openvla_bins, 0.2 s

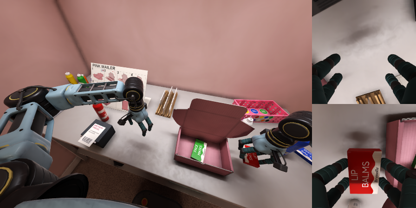R 400 215 441, 1 71 71, -94 -24 26, 46, tips 19 -30 131, 19 32 131, -19 31 131, -19 -31 131. L -78 107 512, -1 71 71, -75 -48 47, 75, tips 19 46 131, 19 -46 131, -19 -46 131, -19 46 131. Base. Head 17 45. Camera 572, 0 -71 -71

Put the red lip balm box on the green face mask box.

90 117 135 128 132 132 72 128 128 128 128 128 128 128 128 128 128 128 128 128 128 128 128 128 128 172 128 128 128 128 128 128 128 128 128 128 128 128 128 128 128 128 128
